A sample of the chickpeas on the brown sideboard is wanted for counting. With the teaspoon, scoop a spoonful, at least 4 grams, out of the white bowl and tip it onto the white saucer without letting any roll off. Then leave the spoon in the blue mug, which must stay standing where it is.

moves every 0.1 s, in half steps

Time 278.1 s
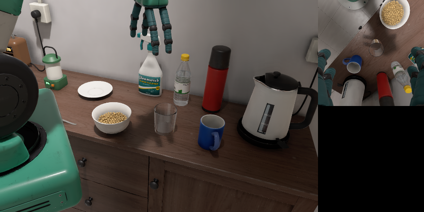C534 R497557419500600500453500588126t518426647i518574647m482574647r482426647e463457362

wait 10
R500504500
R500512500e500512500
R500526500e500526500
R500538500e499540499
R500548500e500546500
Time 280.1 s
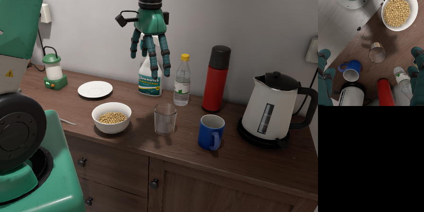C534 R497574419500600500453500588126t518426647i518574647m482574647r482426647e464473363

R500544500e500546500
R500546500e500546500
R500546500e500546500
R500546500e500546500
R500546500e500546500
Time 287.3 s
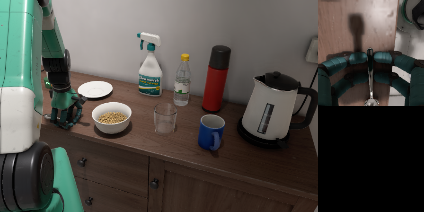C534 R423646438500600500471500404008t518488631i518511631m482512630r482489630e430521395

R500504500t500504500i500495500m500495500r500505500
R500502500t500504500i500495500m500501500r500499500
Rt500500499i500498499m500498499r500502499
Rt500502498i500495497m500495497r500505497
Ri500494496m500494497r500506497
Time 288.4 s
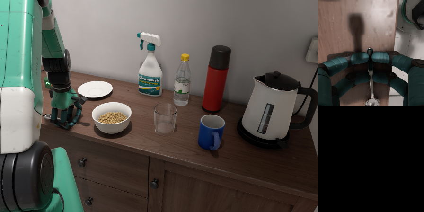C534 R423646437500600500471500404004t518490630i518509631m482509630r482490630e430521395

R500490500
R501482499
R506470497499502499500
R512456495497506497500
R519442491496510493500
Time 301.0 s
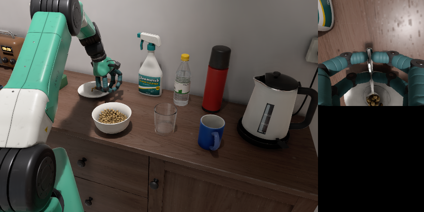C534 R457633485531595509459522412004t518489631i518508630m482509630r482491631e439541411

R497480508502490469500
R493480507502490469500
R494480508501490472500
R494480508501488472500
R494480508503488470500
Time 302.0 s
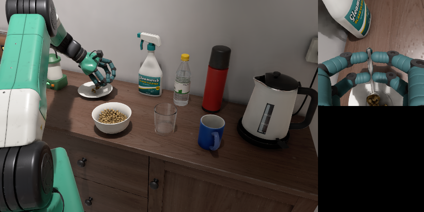C534 R455624488568570521489538408004t518489631i518508630m482509630r482491631e425543410

R491476502506492471500
R493472501505494476500
R493466501504496480500
R494462500504498486500
R496464498502498490500
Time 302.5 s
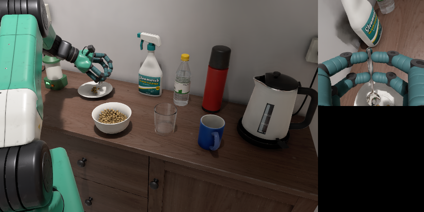C534 R454616489580554527502543410004t518489631i518508630m482509630r482491631e420543409

R497470500502500493500
R499480499
hold
R500496500
hold
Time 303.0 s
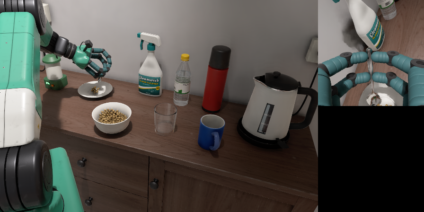C534 R453611489582550528504543410004t518489631i518508630m482509630r482491631e419541408

hold
Ri500494496m500496499r500503499
R503496497
R510488493499498499500
R523472484
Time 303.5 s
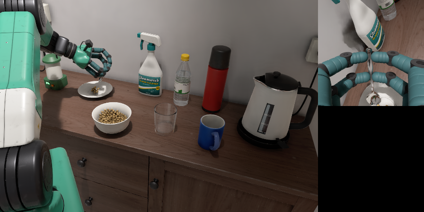C534 R454610489582550528504543410004t518489631i518508630m482509631r482491631e420540408

R537456475496498498500
R548440467496498498500
R560430459493496498500
R570430453492496497500
R579440447490494495500
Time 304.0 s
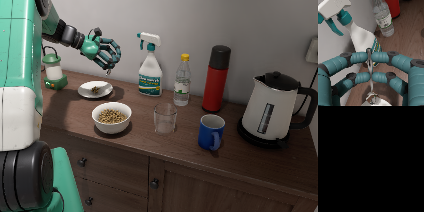C534 R466596480582550528508539408004t518489631i518508630m482509631r482491631e427526399

R586458444492494494500
R591474440492494494500
R595486436490496495500
R597494434489494494500
R600496434489494494500
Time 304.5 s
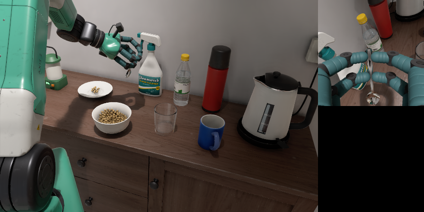C534 R486590467583548529514532406004t518489631i518508630m482508631r482491631e439513388

R601496433489494494500
R598496433490494495500
R598498433490494495500
R598496433489494494500
R600496434489494494500
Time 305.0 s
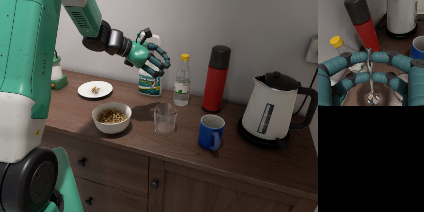C534 R512589450583547529521522405004t518488631i518508630m482508631r482491631e451507378

R598498436489494494500
R597498434490494495500
R595498436492494494500
R591500437492494494500
R589504441490494495500
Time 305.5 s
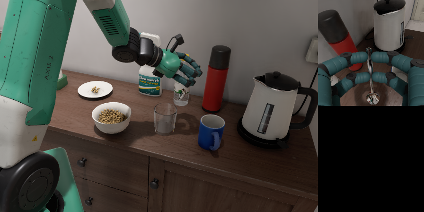C534 R534588435584545530527514405004t518488631i518508630m482508631r482491631e462504369

R585506445490494495500
R578506449492496494500
R568508452493496495500
R553506463494496497500
R538504474
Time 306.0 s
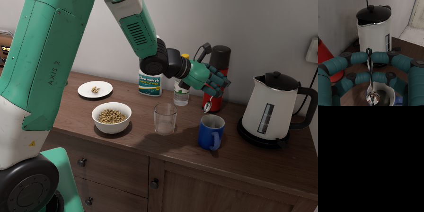C534 R554590422584544531532506405004t518488631i518508630m482508631r482491631e471504364

R520502487
R509502495499500499500
hold
hold
hold
R500504500
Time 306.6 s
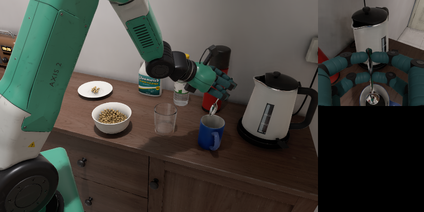C534 R557590420585544531532505405004t518488631i518508630m482508631r482491631e473504364

R503512500
R503522500
R504530499
R503540500
R503548500t500504497i500495497m500496497r500504497
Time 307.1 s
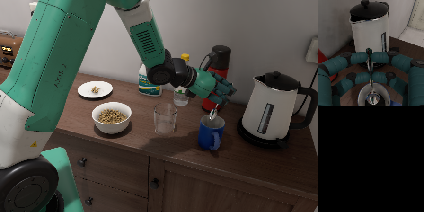C534 R557596420585544531532505405004t518488631i518508630m482508631r482491631e476507367

R503554500
R501554499
R499554499
R497548500
R497542500
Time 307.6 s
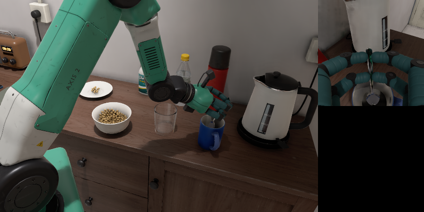C534 R557609420585544531532505405004t518489631i518508630m482509631r482491631e482514374

R499536499
R500528500
R500520500
R500514500
R500508500
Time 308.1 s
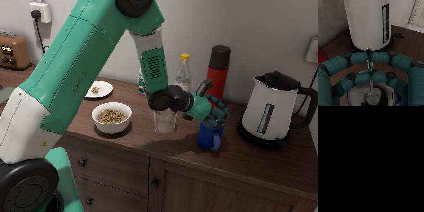C534 R557615420585543531532505405004t518489631i518508630m482509631r482491631e485518378

R500504500
hold
hold
Rt500502499i500497499m500498499r500502499
Rt500500501i500499500m500499500r500501500
Rt500498500i500502500m500502500r500498500
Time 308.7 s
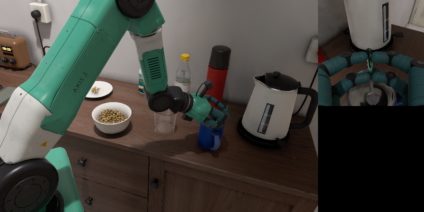C534 R557616420585543531532505405004t518488631i518508630m482509631r482491631e485519378

Rt500495500i500505500m500505500r500495500
Rt500490499i500512500m500512499r500488499
Rt500492500m500511500r500490500
Rt500496500
hold
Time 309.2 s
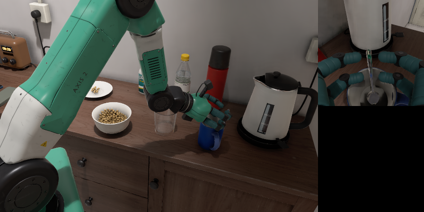C534 R557616420585544531532505405025t518479631i518519630m482520631r482480631e485519378

Rm500501500r500499500
hold
R496498498
R492492497
R485482495
R479470492
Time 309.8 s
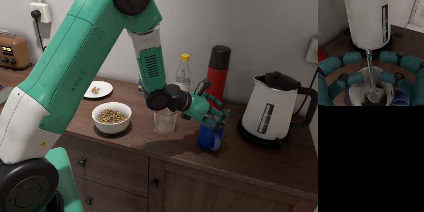C534 R555614419585544531532505405025t518479631i518520630m482521631r482479631e484517377

R469456490
R461442487
R454426482
R453416481
R456414484
